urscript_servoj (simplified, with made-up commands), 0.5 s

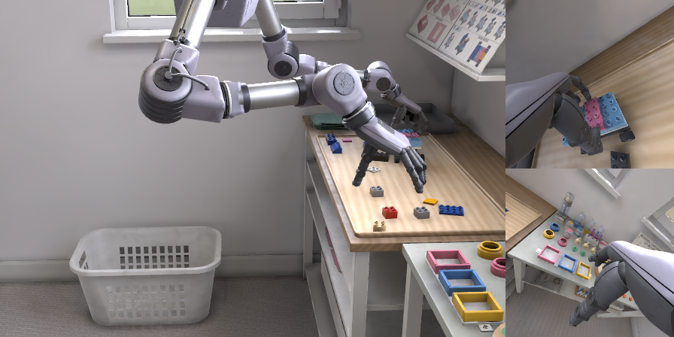R joints -24 51 126 27 -58 32, 398 -405 254, 0 0 -100, 100 0 0, 96, tips 15 -12 123, 26 105 124, 5 106 125, -16 106 122, -40 102 103. L joints 9 22 71 16 -46 14, 519 473 91, 0 -4 -100, -95 -30 1, 36, tips 14 -11 113, 24 -79 113, 5 -45 63, -12 -43 56, -28 -40 50. Torso joints 736. Base. Camera 307 -1675 732, -13 93 -34, 99 13 -1
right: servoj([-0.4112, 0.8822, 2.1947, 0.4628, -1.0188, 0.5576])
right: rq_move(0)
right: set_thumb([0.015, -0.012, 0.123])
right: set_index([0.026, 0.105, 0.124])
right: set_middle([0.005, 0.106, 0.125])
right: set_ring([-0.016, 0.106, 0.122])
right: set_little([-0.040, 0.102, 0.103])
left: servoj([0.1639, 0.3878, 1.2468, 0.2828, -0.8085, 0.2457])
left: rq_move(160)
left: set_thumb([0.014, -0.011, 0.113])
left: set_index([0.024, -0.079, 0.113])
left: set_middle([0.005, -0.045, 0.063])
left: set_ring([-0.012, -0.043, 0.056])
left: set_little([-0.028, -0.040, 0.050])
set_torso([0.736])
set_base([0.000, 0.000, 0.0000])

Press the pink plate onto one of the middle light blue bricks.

right: servoj([-0.4287, 0.9101, 2.1994, 0.4637, -1.0033, 0.5825])
left: servoj([0.1575, 0.3718, 1.2155, 0.2727, -0.7912, 0.2450])
left: rq_move(199)
left: set_thumb([0.016, -0.034, 0.109])
left: set_index([0.022, -0.060, 0.107])
set_torso([0.735])
set_base([0.000, 0.000, -0.0001])
